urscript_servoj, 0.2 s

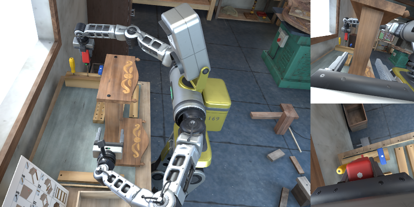R joints 99 40 -121 33 -86 80 -94, 560 -547 239, -3 -36 -93, -100 6 0, 42. L joints 79 71 -105 114 6 49 60, 353 112 297, -2 -100 0, -100 2 0, 82. Torso joints 465. Base. Camera 282 883 1166, -9 -74 -67, -99 2 11
servoj([1.7221, 0.7007, -2.1145, 0.5761, -1.5032, 1.4026, -1.6379]) # right
rq_move(158) # right
servoj([1.3730, 1.2470, -1.8411, 1.9966, 0.0969, 0.8500, 1.0522]) # left
rq_move(65) # left
set_torso([0.465])
set_base([0.000, 0.000, 0.0000])

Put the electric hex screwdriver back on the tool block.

servoj([1.7133, 0.7004, -2.1126, 0.5749, -1.5031, 1.3954, -1.6354]) # right
rq_move(181) # right
servoj([1.3725, 1.2480, -1.8412, 1.9968, 0.0970, 0.8509, 1.0512]) # left
set_base([0.000, 0.000, -0.0002])
